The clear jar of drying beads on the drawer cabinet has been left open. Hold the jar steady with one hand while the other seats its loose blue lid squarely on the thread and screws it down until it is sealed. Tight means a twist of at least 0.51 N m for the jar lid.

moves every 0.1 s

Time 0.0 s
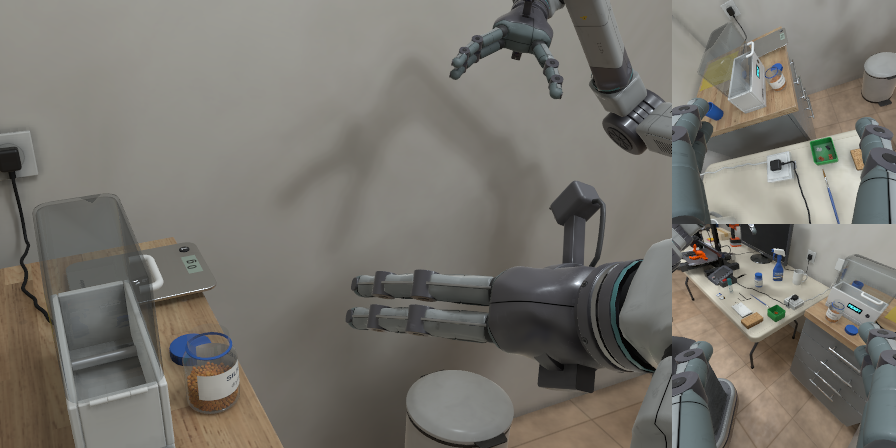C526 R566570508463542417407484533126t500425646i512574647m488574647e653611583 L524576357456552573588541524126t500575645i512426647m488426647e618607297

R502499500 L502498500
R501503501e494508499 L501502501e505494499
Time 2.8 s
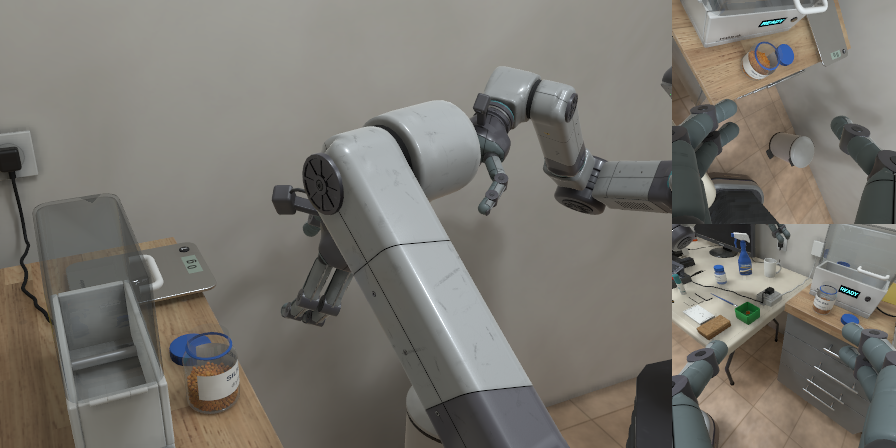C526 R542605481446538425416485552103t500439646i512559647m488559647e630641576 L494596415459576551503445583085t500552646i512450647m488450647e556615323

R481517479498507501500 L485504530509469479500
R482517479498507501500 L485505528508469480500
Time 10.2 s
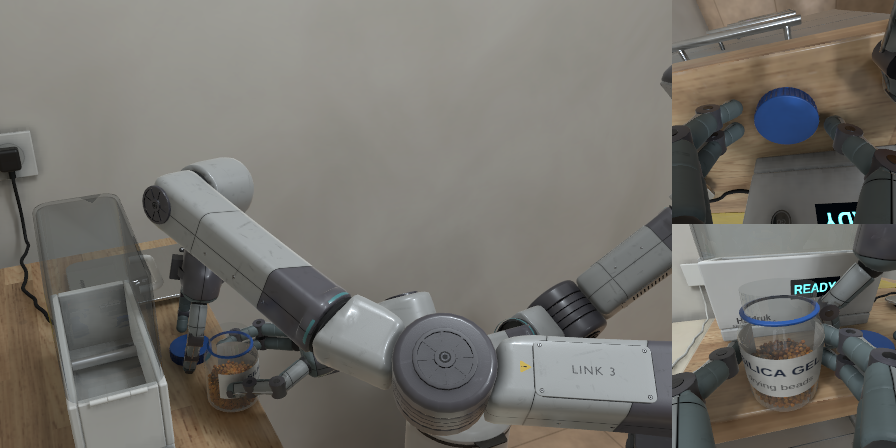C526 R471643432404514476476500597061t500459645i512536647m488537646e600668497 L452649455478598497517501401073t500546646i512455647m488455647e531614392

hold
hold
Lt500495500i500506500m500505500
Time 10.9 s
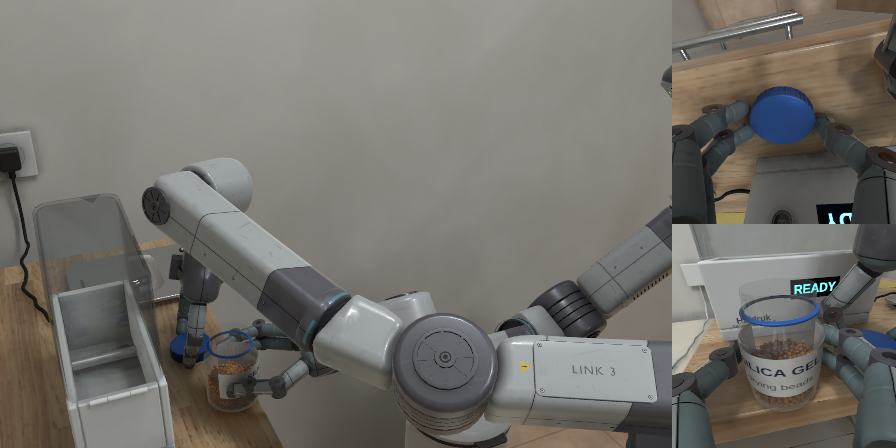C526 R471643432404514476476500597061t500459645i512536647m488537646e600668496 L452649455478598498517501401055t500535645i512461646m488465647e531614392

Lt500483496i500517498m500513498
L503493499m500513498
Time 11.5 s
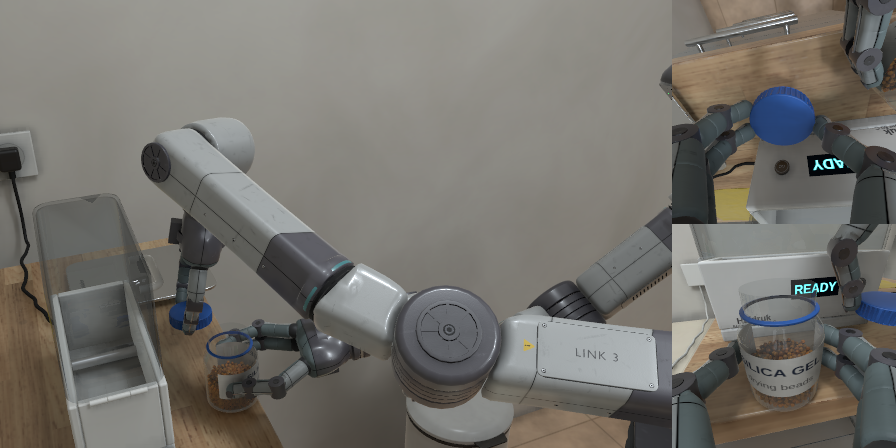C526 R470643432404514476476500597061t500459645i512536647m488537646e600668496 L454632455478598497517501401050t500533645i512465647m488467647e531607394

L515443490t500494499i500506499m500505499
L520458478t500495499i500505499m500504499
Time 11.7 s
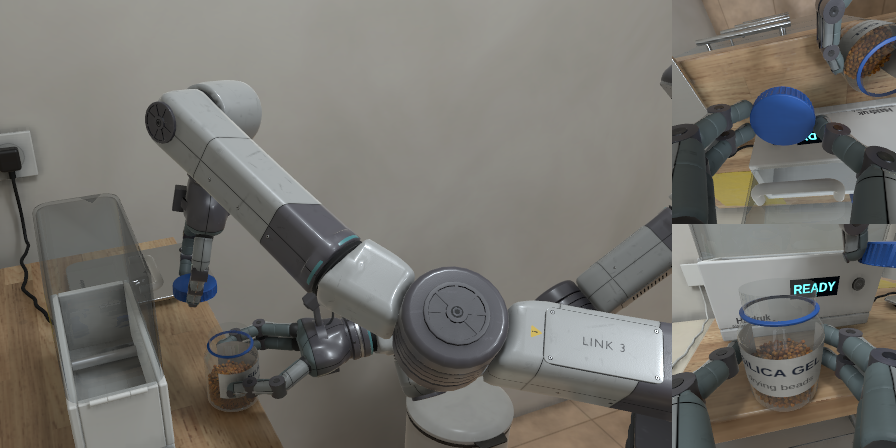C526 R471643432404514476476500597061t500459645i512536647m488537646e600668496 L457621452478597497517500401051t500534645i512465647m488467647e532601393

L527477464
L529494458t500495499i500504499e500510448
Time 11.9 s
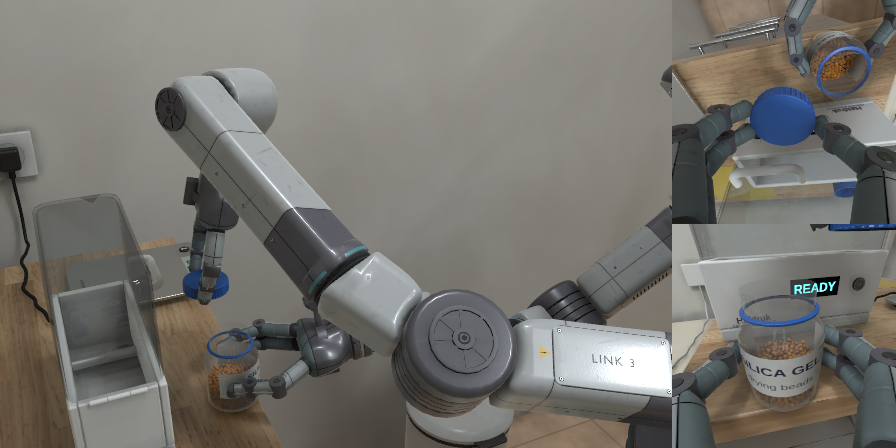C526 R471643432404514476476500597061t500459645i512536646m488537646e600668496 L463618443478597497517501401051t500534645i512465646m488467646e531602384

L527501460e504504449
L521506472t500494499i500505500e505500462
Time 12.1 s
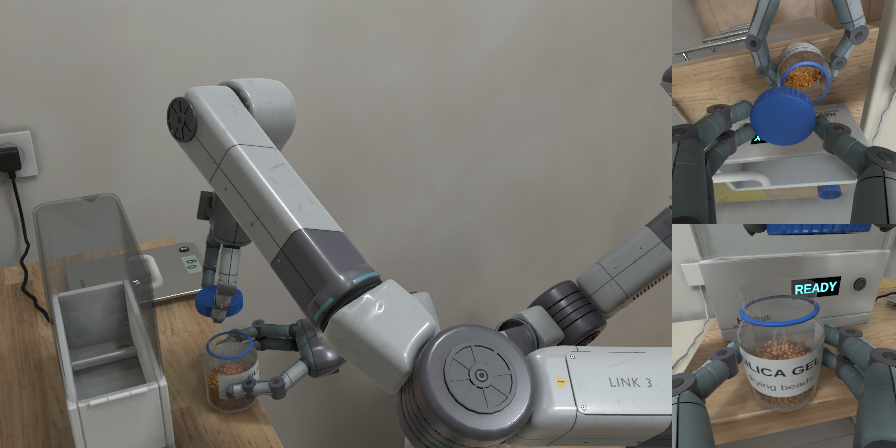C526 R470643432404514476476500597061t500459645i512536647m488537646e600668496 L468618435477597497517501401051t500534645i512465646m488467646e532603371

L513513484t500493499m500505500e504501476
L507513492e503502486
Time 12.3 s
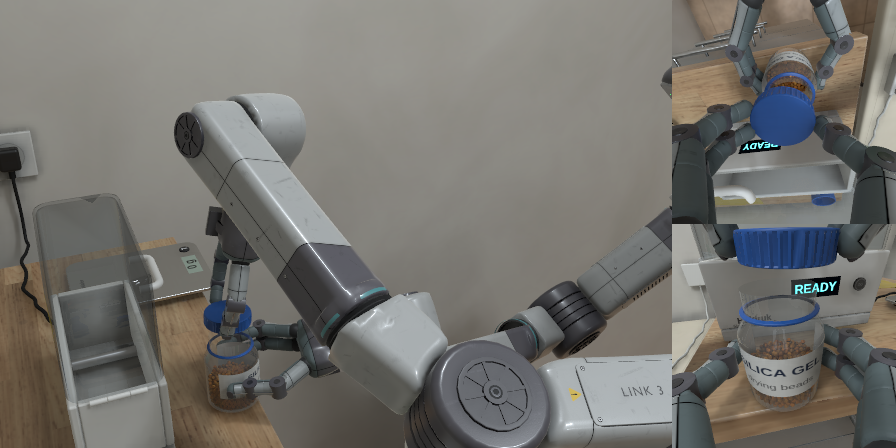C526 R471643432404514476476500597061t500459645i512536647m488537646e600668497 L470622432478597496517500401051t500534645i512465647m488467647e533603365

L504504498
L503499500t500494499m500505499
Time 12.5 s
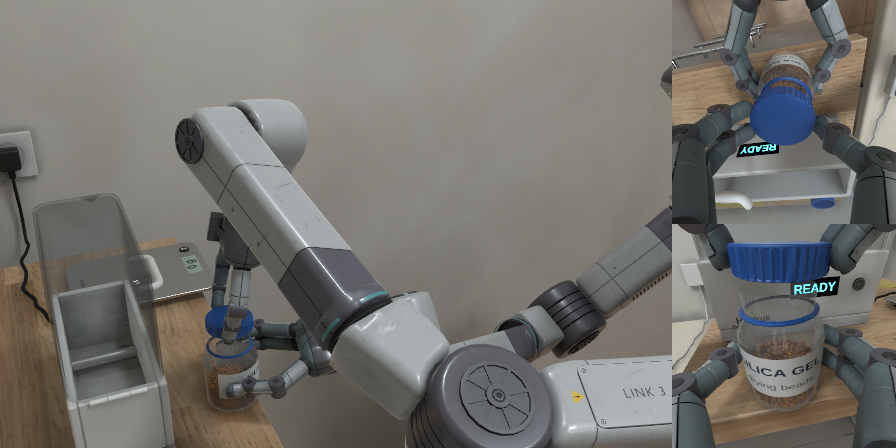C526 R470643432404514476476500597061t500459645i512536647m488537646e600668497 L470623432478597497517500401051t500534645i512465647m488467647e533603363

hold
L501499500t500495499i500505499m500504499
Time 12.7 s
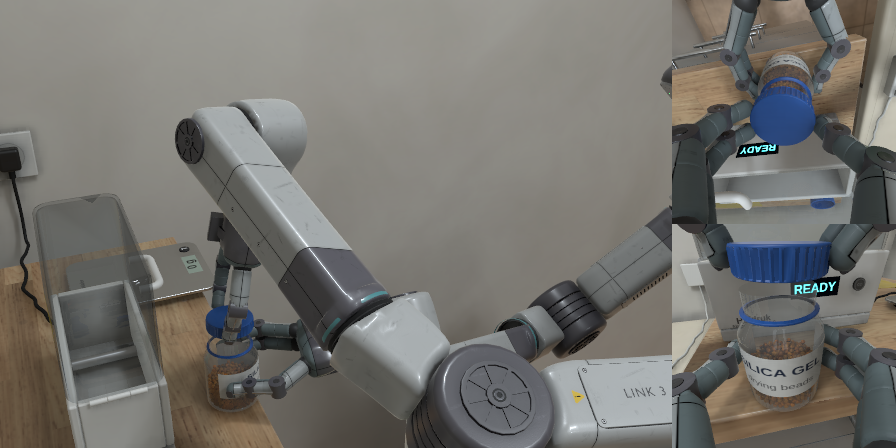C526 R471643432404514476476500597061t500459645i512536646m488537646e600668497 L470623431478597497517500401051t500534645i512465647m488467647e533603363

Li500504499
hold
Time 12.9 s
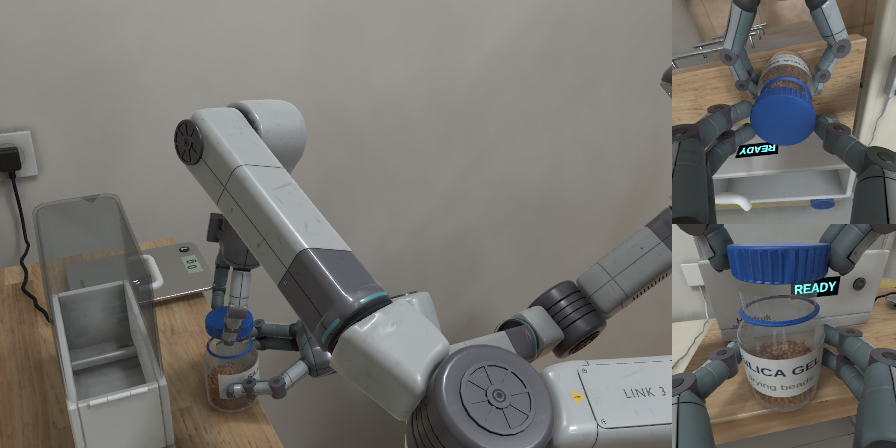C526 R471643432404514476476500597061t500459645i512536647m488537646e600668497 L470623431478598497517500402051t500534645i512465647m488467647e533603363

hold
L501499501t500494499i500505499
hold
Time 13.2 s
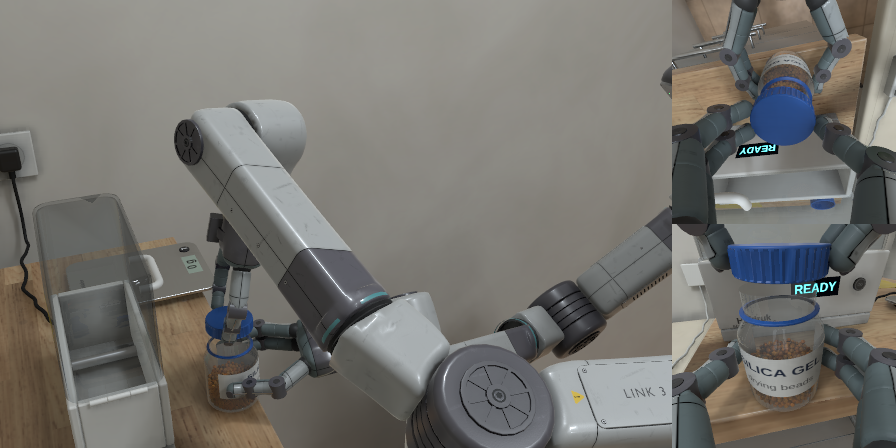C526 R471643432404514476476500597061t500459645i512536647m488537646e600668497 L470623431478598497517500402051t500534645i512465647m488467647e533603363

Lm500505499
hold
L501498500
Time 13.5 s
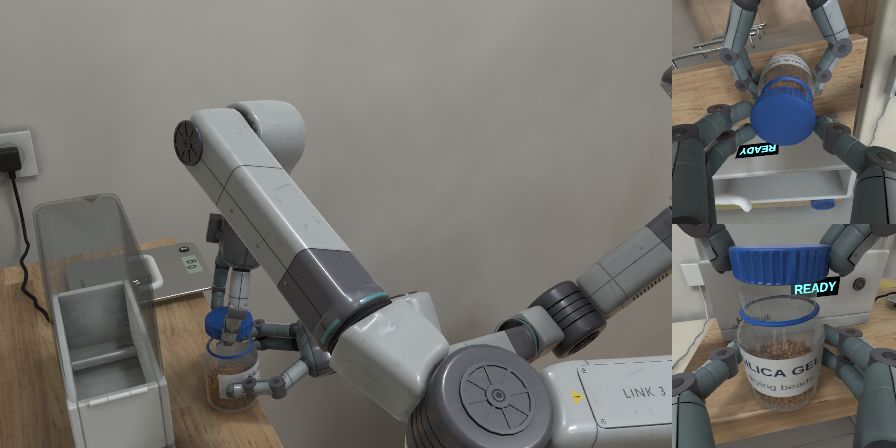C526 R471643432404514476476500597061t500459645i512536646m488537646e600668497 L470623431478598497517500401051t500534645i512465646m488467646e533603363

L501499498502500499500
L501500497504500497500
